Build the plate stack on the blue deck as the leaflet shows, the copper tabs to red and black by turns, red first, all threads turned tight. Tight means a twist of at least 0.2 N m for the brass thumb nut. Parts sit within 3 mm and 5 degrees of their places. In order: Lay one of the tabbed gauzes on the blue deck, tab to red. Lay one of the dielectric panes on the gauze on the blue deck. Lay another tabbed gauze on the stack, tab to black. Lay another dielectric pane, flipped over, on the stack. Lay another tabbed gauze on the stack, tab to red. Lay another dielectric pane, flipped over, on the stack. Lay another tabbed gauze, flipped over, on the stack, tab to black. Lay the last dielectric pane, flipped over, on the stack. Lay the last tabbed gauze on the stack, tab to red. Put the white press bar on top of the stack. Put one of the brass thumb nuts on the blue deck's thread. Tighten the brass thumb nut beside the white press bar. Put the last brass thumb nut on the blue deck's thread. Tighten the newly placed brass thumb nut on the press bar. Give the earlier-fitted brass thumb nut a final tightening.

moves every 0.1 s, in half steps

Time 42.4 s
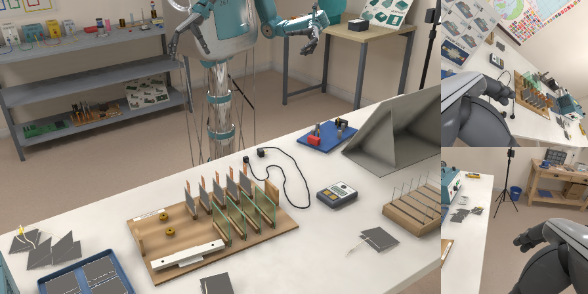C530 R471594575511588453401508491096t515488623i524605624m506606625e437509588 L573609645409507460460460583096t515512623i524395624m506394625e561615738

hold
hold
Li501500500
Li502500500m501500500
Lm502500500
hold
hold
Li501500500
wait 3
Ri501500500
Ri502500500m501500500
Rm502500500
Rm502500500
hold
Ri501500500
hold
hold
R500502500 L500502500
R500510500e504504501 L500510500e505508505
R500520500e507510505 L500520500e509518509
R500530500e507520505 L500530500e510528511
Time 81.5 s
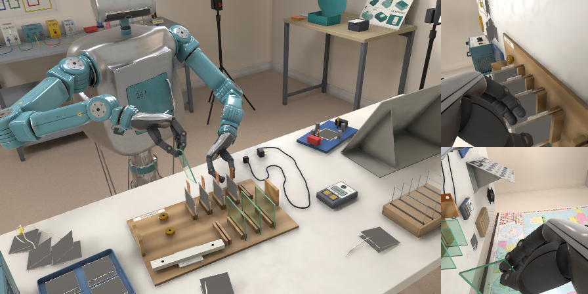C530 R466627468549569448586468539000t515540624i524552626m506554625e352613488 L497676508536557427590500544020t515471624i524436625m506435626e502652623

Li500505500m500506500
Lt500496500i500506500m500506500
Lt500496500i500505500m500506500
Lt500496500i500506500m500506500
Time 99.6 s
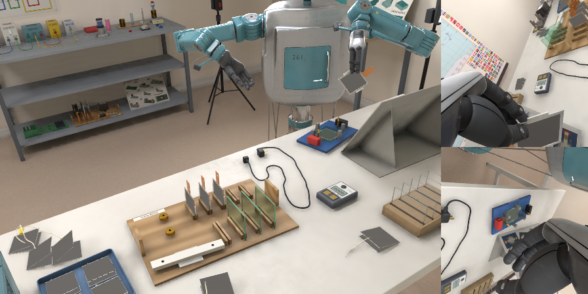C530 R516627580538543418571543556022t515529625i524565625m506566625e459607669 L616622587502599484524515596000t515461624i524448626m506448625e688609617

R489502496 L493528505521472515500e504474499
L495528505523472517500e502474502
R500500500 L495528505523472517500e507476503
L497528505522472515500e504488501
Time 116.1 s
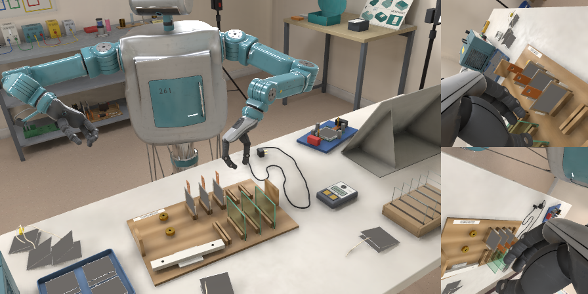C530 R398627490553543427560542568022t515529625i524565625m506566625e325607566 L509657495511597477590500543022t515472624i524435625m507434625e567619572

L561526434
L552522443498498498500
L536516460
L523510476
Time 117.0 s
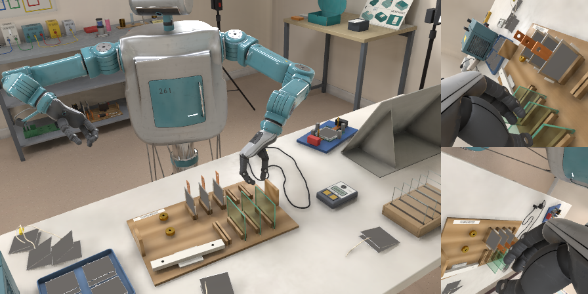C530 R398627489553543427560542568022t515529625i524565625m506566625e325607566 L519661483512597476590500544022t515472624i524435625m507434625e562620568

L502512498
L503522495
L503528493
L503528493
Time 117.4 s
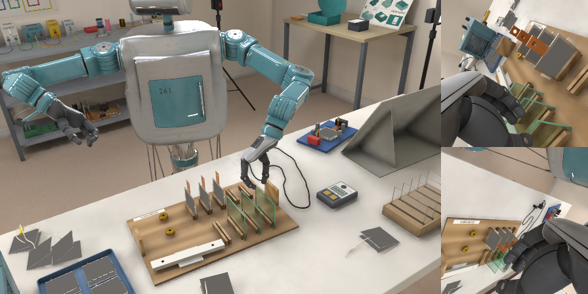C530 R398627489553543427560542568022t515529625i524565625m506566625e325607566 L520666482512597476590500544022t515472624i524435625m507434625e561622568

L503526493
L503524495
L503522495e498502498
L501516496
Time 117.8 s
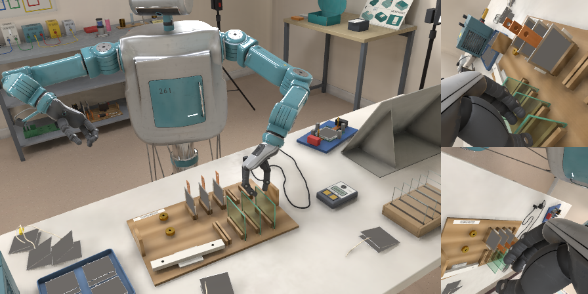C530 R398627489553543427560542568022t515529625i524565625m506566625e325607566 L520670481511597477590500544022t515472624i524435625m507434625e560624567

L502508498
L500504500
hold
hold
Lt500497501i500505500m500505500
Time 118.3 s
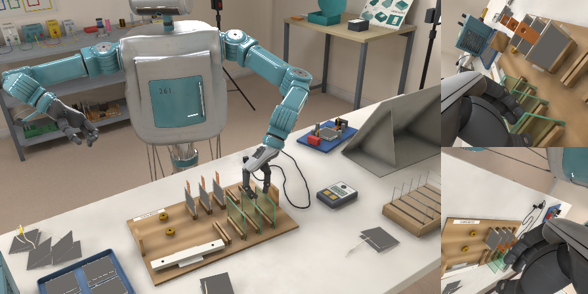C530 R398627489553543427560542568022t515529625i524565625m506566625e325607566 L521672481512596476590500544022t515472624i524435625m507434625e560624567

hold
Lt500496500i500505500m500506500
Lt500495500i500505500m500506500
Lt500495500i500505500m500506500
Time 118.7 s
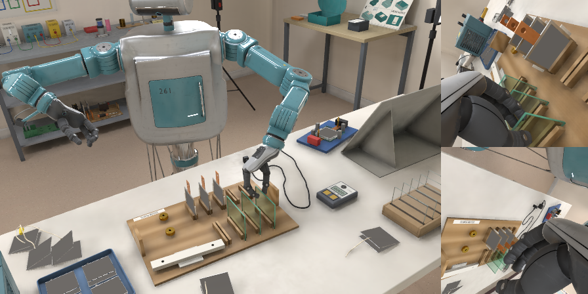C530 R398627489553543427560542568022t515529625i524565625m506566625e325607566 L521672481512596476590500544013t515468625i524440626m507440626e560624567

Lt500495500i500506500m500506500
Lt500495500i500506500m500506500
Lt500495500i500505500m500505500
hold
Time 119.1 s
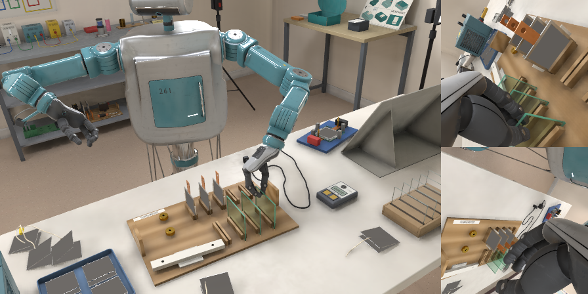C530 R398627489553543427560542568022t515529625i524565625m506566625e325607566 L521672481512596476590500544001t515463625i524447626m507447626e560624567

Lt500493497i499504498m499503497
Lt501486495i498506497m499506496
Lt502481492i498508496m499509495
Lm499508496
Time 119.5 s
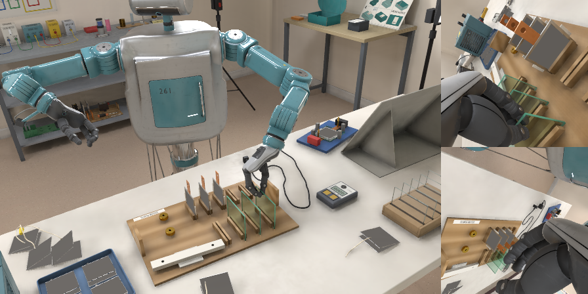C530 R398627489553543427560542568022t515529625i524565625m506566625e325608566 L521672481512596476590500544000t515461624i524448625m507448625e560624567

L500498500i498509497m499509496
L500496498
L500488498m499509495
L500480500
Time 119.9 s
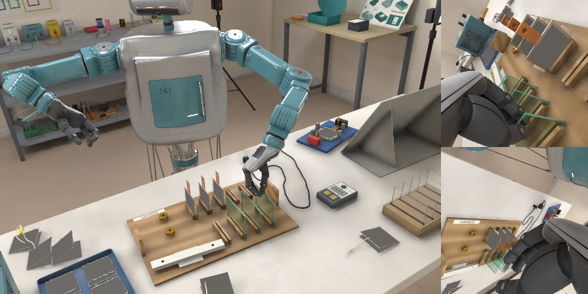C530 R398627489553543427560542568022t515529625i524565625m506566625e325608566 L521671480512597476590500544000t515461624i524449626m507448625e560624567

L500472502
L502464502
L507452507500502498500
L512440514495506495500
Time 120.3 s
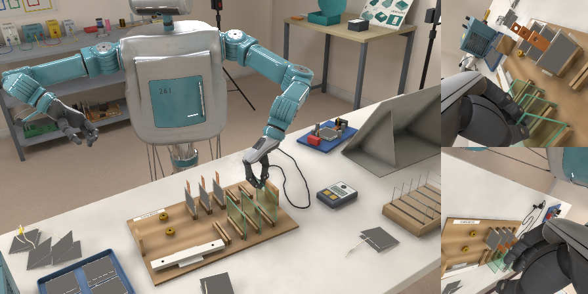C530 R398627489553543427560542568022t515529625i524565625m506566625e325608566 L521664481512596476590500543000t515461624i524449626m506449625e561620567

L522432527492510489500
L535428541490514485500
L544432552487518482500
L550436559487518482500
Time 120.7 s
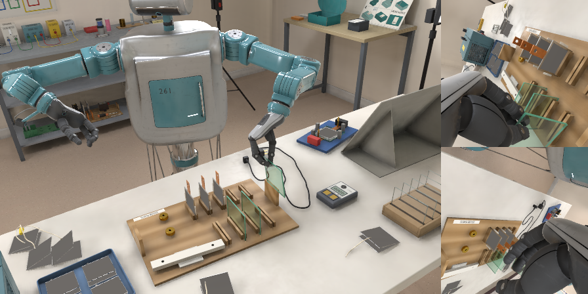C530 R398627489553543427560542568022t515529625i524565625m506566625e325608566 L528649489519592467594493534000t515461624i524449626m506448625e569614574

L554444564487518482500
L559450568487518482500e546470574
L562456571487518482500
L564460573487520482500
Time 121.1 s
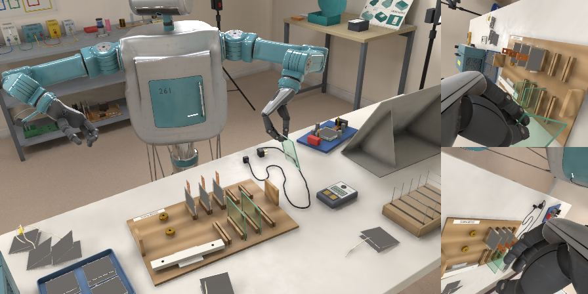C530 R398627489553543427560542568022t515529625i524565625m506566625e325607566 L541637502526585454596483523000t515461624i524449626m506448625e579608590

L566464575487520482500
L566468575487518482500
L566472575487518482500
L568478575487518480500
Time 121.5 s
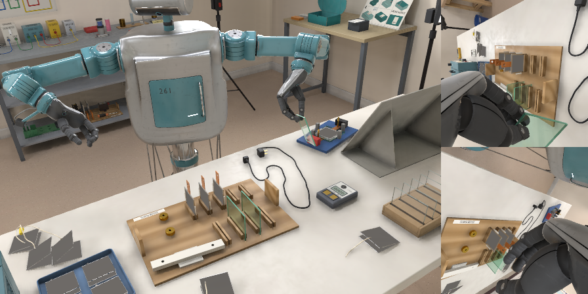C530 R398627489553543427560542568022t515529625i524565625m506566625e325607566 L555630518530576442595472512000t515461624i524449626m506448625e585604610

L570482576487518480500
L569486578487518482500
L566492573487518484500
L558500564489516483500
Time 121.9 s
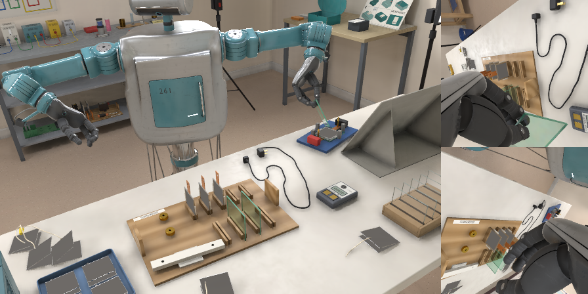C530 R398627490553543427560542568022t515529625i524565625m506566625e325607566 L570626533531565430592460503000t515461624i524449626m506448625e585598633

L546504550492512487500
L529506534495508493500e487494545
L517504518497504496500i497509496m499508496e493500521
Le497500509
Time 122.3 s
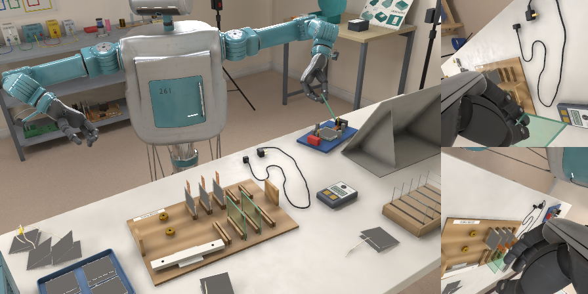C530 R398627490553543427560542568022t515529625i524565625m506566625e325608566 L577627541530560425589454499000t515461624i524449626m506448625e582595643

L502500502
hold
hold
B499497502
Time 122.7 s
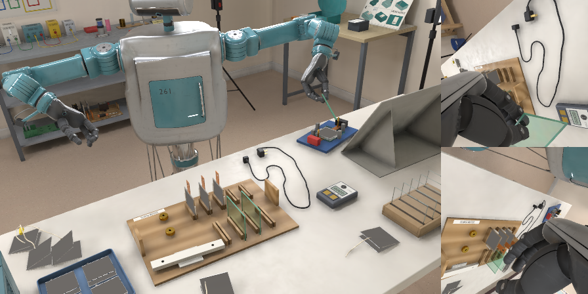C530 R398627490553543427560542568022t515529625i524565625m506566625e325608566 L578627541530560426589454499000t515461624i523449625m506448625e582595644

B496488507
B493474515
B489461522
B487451527
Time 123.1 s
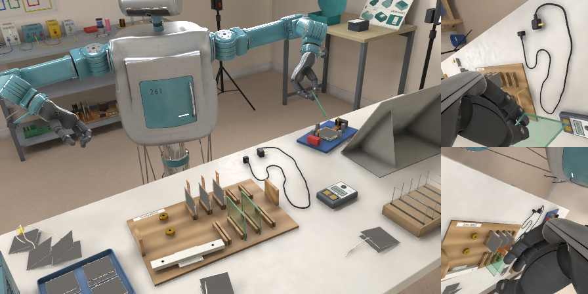C530 R393627489556543429557542571022t515529625i524565625m506566625e316608562 L571627548533560427589454503000t515461624i523449625m506448625e570595650

L496498501500500498500 B486446530
B485444532
L500500498 B485445531
B487450528
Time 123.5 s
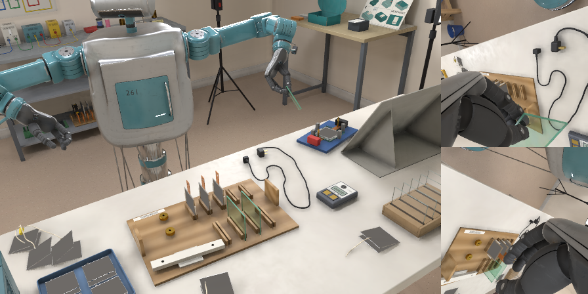C530 R380627486563543435550542576022t515529625i524565625m506566625e297608552 L551627562540559430588454511000t515461624i523449625m506448625e541595664

B489459524
B492470518
B495483510
hold
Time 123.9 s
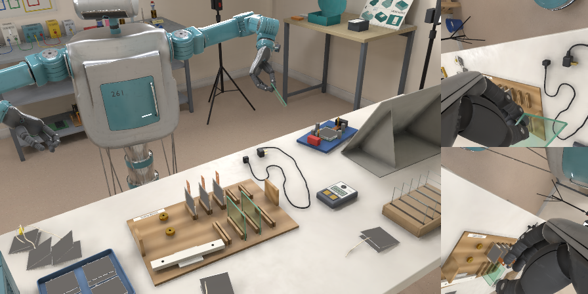C530 R373628484567543439546541579022t515529625i524565625m506566625e287608545 L539627570544559433587453516000t515461624i523449625m506448625e524595671

hold
hold
hold
hold
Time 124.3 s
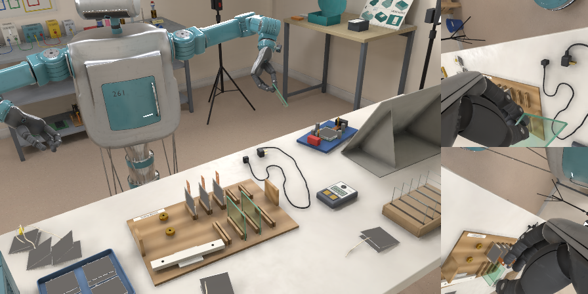C530 R374627484566543439546542579022t515529625i524565625m506566625e287608545 L540627570544560433587454516000t515461624i523449625m506448625e524595671

hold
hold
L502498500500496502500
L502496498503492504500
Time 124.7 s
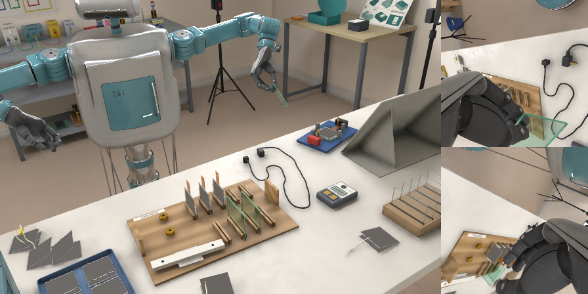C530 R374627484566543439546542579022t515529625i524565625m506566625e287608545 L540627570545560434587454518000t515461624i523449625m506448625e524595671

L503494495503486510500
L507492495504480514500
L509490493507472517500
L509486491507468519500
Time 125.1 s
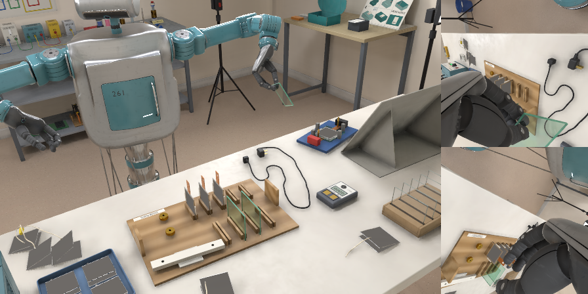C530 R374627484566543439546542579022t515529625i524565625m506566625e287608545 L542625569548568445588463531000t515461624i523449625m506448625e526595668

L509486491507468519500
L507486491507468519500
L507486491505468519500
L507484491505468521500
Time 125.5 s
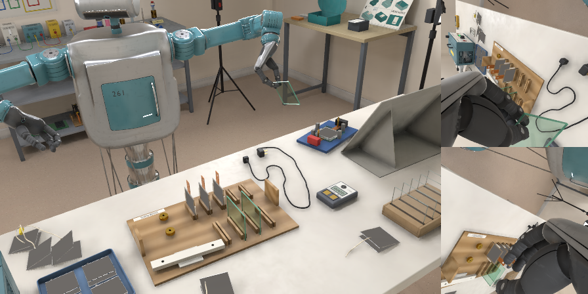C530 R374627484566543439546542579022t515529625i524565625m506566625e287608545 L544623567549578460583474550000t515461624i523449625m506448625e528597663

L505484491505468521500
L504486489503468520500
L504486489503468520500
L502486490503468522500
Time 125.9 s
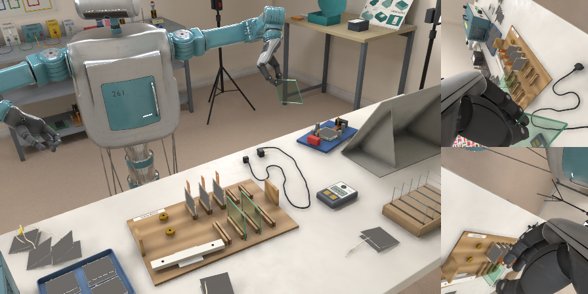C530 R374627484566543439546542579022t515529625i524565625m506566625e287608545 L544620566545585472573483566000t515461624i523449625m506448625e530598657

L502484490503468522500
L503486491503468520500
L503486491501468520500
L502486490501468522500
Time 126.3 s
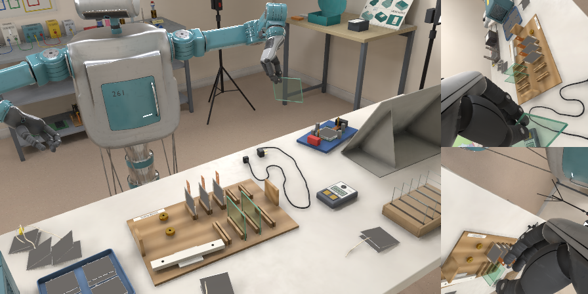C530 R374627484566543439546542579022t515529625i524565625m506566625e287608545 L544617564534593485555493583000t515461624i523449625m506448625e532600653

L502488490501468522500
L502488490501468520500
L505488491501468520500
L505488491501468522500
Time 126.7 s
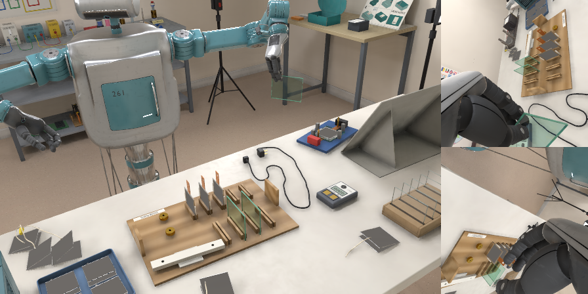C530 R374627484566543439546542579022t515529625i524565625m506566625e287608545 L545615563523597492537498593000t515461624i523449625m506448625e533601648

L505490491501468522500
L505490491499470522500
L505490491499470522500
L505492491501468522500
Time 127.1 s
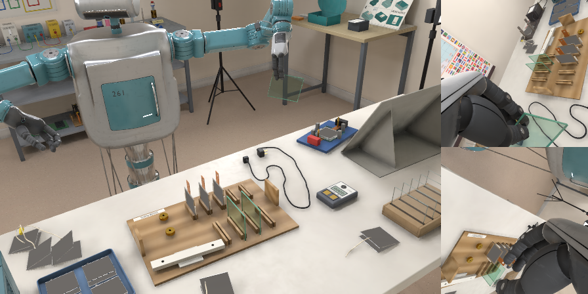C530 R374627484566543439546542579022t515529625i524565625m506566625e287608545 L545613561505600497512502599000t515461624i523449625m506448625e533601645

L505492491501468522500
L505492493499468522500
L507494495499468520500t501483493
L509494495499470520500
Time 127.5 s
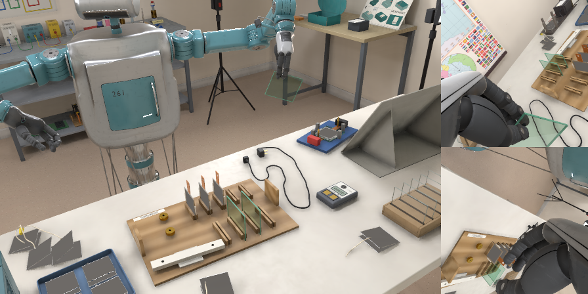C530 R374627484566543439546542579022t515529625i524565625m506566625e287608545 L546612559491600497490502600000t515461624i523449625m506448625e534602643

L509496493499470522500
L509496493499468522500
L509498495501468522500
L510498497499470522500
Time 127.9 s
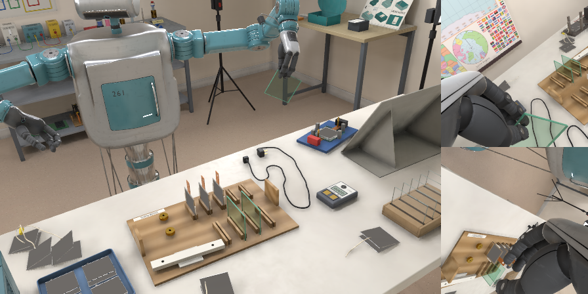C530 R374627484566543439546542579022t515529625i524565625m506566625e287608545 L547611558474596493465498594000t514461624i523449625m506448625e534602642

L512500498499470522500
L514500498499468522500
L514500498499468522500
L516502500501468522500
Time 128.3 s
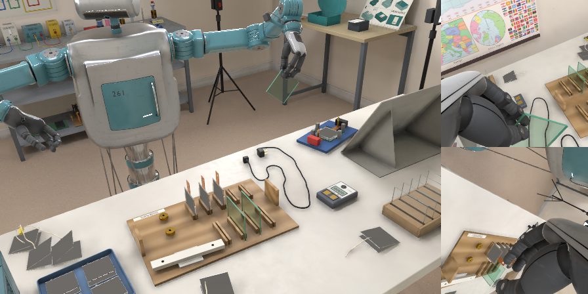C530 R374627484566543439546542579022t515529625i524565625m506566625e287608545 L550611557460590484445490583000t514461624i523449625m506448625e534602643

L516504502501468522500
L516506500499468522500
L516506502499468520500
L519506503499468520500
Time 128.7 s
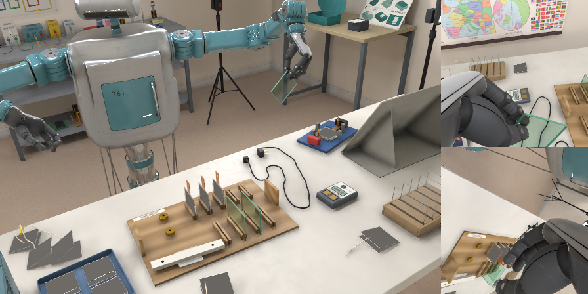C530 R374627484566543439546542579022t515529625i524565625m506566625e287608545 L552611556452584476431481570000t514461624i523449625m506448625e534602644

L519508505499468522500
L519510505499468522500
L519510507499468520500
L522512509499468520500
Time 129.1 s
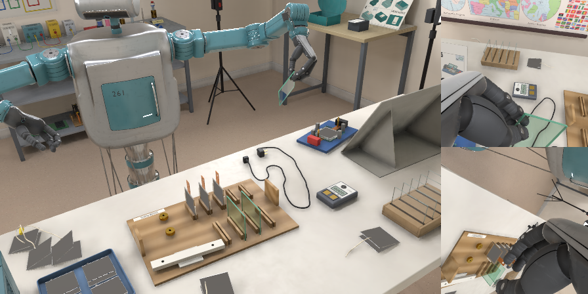C530 R374627484566543439546542579022t515529625i524565625m506566625e287608545 L557613557446575461419467549000t514461624i523449625m506448625e533602647

L522514509499468522500
L522514509499468522500
L524516512501468520500
L524518514501468520500
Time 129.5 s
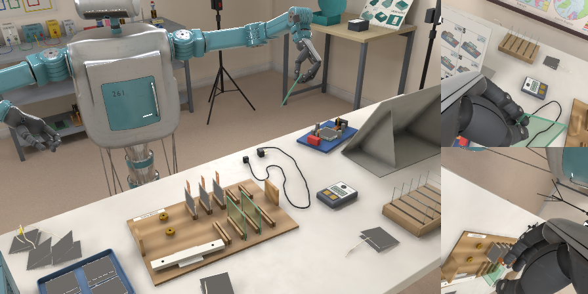C530 R374627484566543439546542579022t515529625i524565625m506566625e287608545 L562616559445566448416454530000t514461624i523449625m506448625e533601650

L522518515499468520500
L524520514499468520500
L525522516499468520500
L525524520499466520500
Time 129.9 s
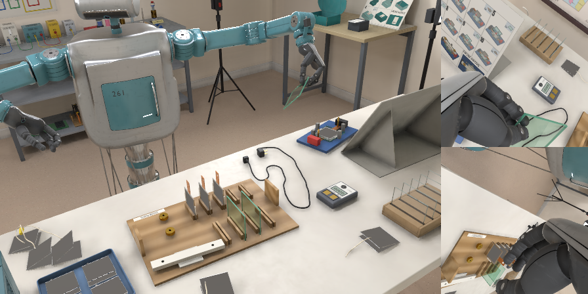C530 R374627484566543439546542579022t515529625i524565625m506566625e287608545 L567621562450557435420441510000t514461624i523449625m506448625e532600653

L526524522501466520500
L526526522501466520500
L526528522499466520500
L524528527499466518500
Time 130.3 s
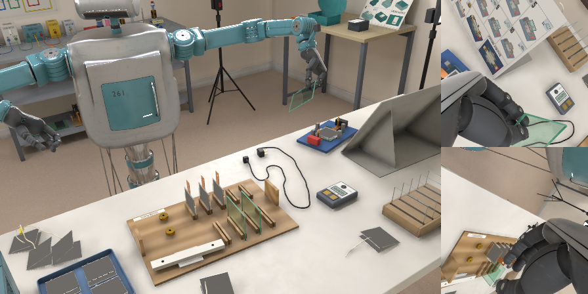C530 R374627484566543439546542579022t515529625i524565625m506566625e287608545 L574626566460550423430430490000t514461624i523449625m506448625e531599657

L525530529499468518500
L522528527500470516500e498500512
L515518516502480512500
L505506505501492504500
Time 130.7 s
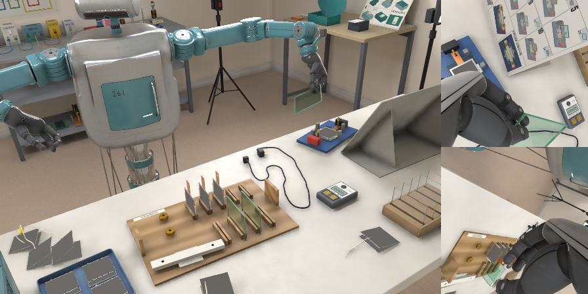C530 R374627484566543439546542579022t515529625i524565625m506566625e287608545 L578631570469547417440423479000t514461624i523449625m506448625e529598660

hold
hold
L510514515499486508500
L520528527498472516500
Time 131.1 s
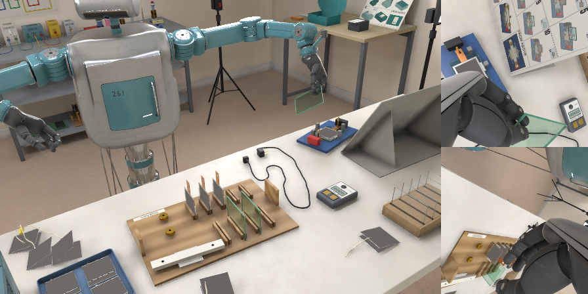C530 R374627484566543439546542579022t515529625i524565625m506566625e287608545 L579633572474546415445421474000t514461624i523449625m506448625e529598661

L526536535499466518500
L524538537501466518500
L524538537500466516500
L522538539500466516500
